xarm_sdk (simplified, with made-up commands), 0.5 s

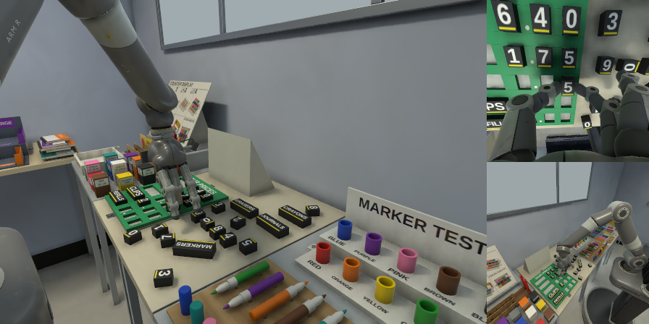R 509 258 898, -1 -7 -100, -13 -99 7, 22, tips 0 -23 176, 30 96 176, 0 22 178, -30 94 176. Base. Camera 152 -437 1253, 64 70 -32, 73 -68 -3
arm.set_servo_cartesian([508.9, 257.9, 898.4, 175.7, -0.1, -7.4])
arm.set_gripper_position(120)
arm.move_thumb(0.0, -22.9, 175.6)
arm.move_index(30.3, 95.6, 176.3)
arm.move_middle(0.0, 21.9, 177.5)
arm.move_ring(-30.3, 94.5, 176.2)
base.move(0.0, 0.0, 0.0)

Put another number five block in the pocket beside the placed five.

arm.set_servo_cartesian([508.5, 257.8, 892.1, 175.7, -0.1, -7.6])
arm.set_gripper_position(37)
arm.move_thumb(0.0, -17.2, 173.9)
arm.move_index(30.3, 95.5, 176.4)
arm.move_middle(0.0, 13.3, 174.7)
arm.move_ring(-30.3, 94.1, 176.3)
